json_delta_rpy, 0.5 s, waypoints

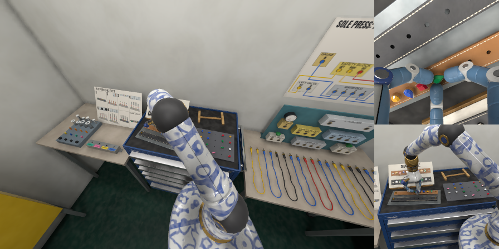R 546 202 984, 0 0 -100, 100 -1 0, 15, tips 0 -13 132, 17 10 131, -12 7 131. Base. Camera 18 138 1605, 66 -11 -74, -17 -99 0

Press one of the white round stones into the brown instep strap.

{"arm": {"position": {"x": -19.7, "y": -32.0, "z": 34.0}, "grip": 0.16, "thumb": {"thumb_x": 0.0, "thumb_y": -5.3, "thumb_z": 1.1}, "index": {"index_x": 0.0, "index_y": 0.3, "index_z": 1.0}, "middle": {"middle_x": -4.0, "middle_y": 2.0, "middle_z": 0.5}}, "base": {"forward": 0.1, "left": -0.2, "turn_left": 0.0}}
